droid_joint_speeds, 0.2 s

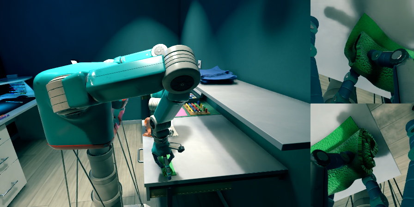R joints 104 32 -126 123 73 -40 -84, 315 -141 799, 2 0 -100, -96 -29 -2, 9, tips 0 -23 121, 75 0 122, 0 0 123, -75 0 122. L joints 110 18 -125 115 -97 36 101, 314 70 800, 3 1 -100, 97 -25 2, 11, tips 0 18 122, 75 0 122, 0 -6 121, -76 0 122. Torso joints 435. Base. Camera 273 -728 1298, 3 94 -33, 100 -5 -3

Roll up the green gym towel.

[0.04, 0.05, 0.00, -0.35, 1.04, 0.13, -1.07, 1.00, 0.000, 0.000, 0.000, 0.000, 0.000, 0.000, 0.000, 0.000, 0.000, 0.000, 0.000, 0.000, -0.17, 0.20, 0.14, -0.33, 0.90, 0.10, -1.11, 1.00, 0.000, 0.000, 0.000, 0.000, 0.000, 0.000, 0.000, 0.000, 0.000, 0.000, 0.000, 0.000, 0.000, 0.000, 0.000, 0.00]
